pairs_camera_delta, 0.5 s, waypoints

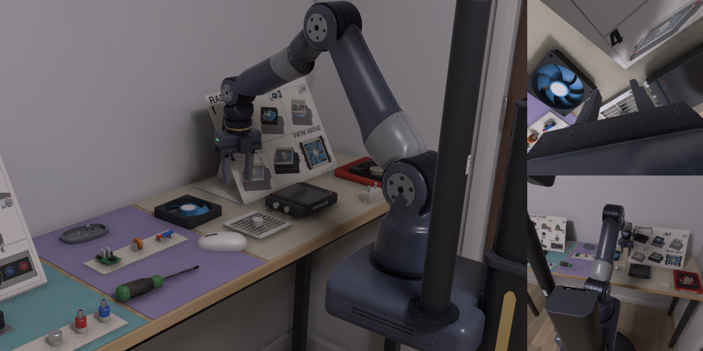R -66 5 1758, -2 94 34, 86 -15 48, 52. Base. Camera 692, 3 -94 -34

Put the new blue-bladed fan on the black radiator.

position x=-104 y=+29 z=-37 rotation rx=+0.4 ry=-17.2 rz=-6.2 | base forward=+0 left=+0 turn_left=+0.0
